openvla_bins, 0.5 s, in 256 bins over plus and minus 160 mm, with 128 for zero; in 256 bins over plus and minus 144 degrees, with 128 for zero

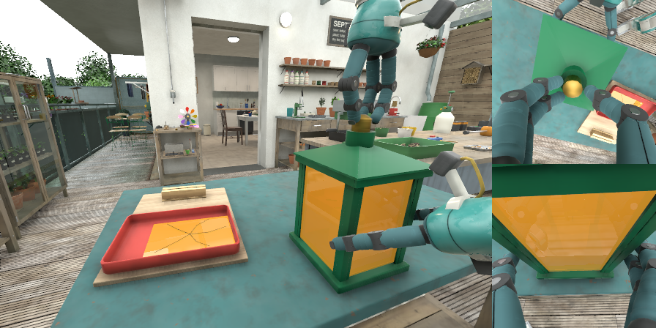R 209 105 323, -28 34 90, 94 -10 33, 126, tips 0 -81 142, 12 81 143, -12 76 146. L 184 -81 332, 0 96 28, -82 16 -55, 26, tips 0 22 145, 12 -22 147, -12 -19 147. Base. Head 29 16. Camera 278, 0 -96 -28

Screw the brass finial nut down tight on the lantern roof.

147 123 72 128 128 128 255 128 119 121 128 136 122 128 141 118 93 90 105 128 128 128 122 128 140 128 128 117 128 128 114 128 128 128 128 128 128
